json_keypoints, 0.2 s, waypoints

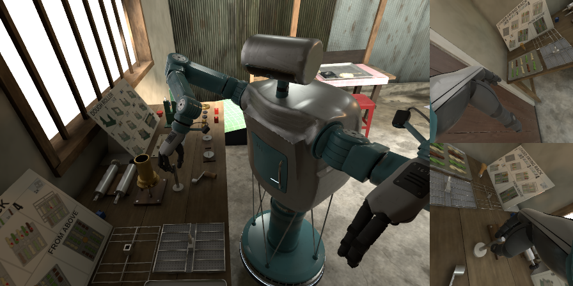R 486 -121 113, 0 0 -100, 98 20 0, 17, tips 15 28 125, 21 58 126, 4 62 126. L 328 440 306, 0 0 -100, -100 0 0, 96, tips 15 12 123, 21 -106 124, 4 -106 125. Base. Camera 631 523 642, -36 -74 -56, -88 47 -6
{"right": {"points": [486.4, -120.8, 232.8, 468.1, -124.7, 112.8, 504.6, -117.2, 112.8], "thumb": [15.4, 27.9, 124.6], "index": [21.0, 58.4, 126.0], "middle": [4.5, 62.0, 125.5]}, "left": {"points": [327.6, 440.4, 426.0, 269.6, 440.4, 305.9, 385.6, 440.4, 306.0], "thumb": [15.1, 12.0, 123.1], "index": [21.2, -105.6, 124.2], "middle": [4.1, -106.2, 125.3]}, "base": [0.0, 0.0, 0.000]}

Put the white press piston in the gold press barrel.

{"right": {"points": [486.3, -120.8, 227.8, 472.9, -123.6, 107.8, 499.8, -118.2, 107.8], "thumb": [15.4, 32.9, 124.6], "index": [21.0, 51.4, 126.0], "middle": [4.5, 57.0, 125.5]}, "base": [-0.1, -0.1, 0.000]}
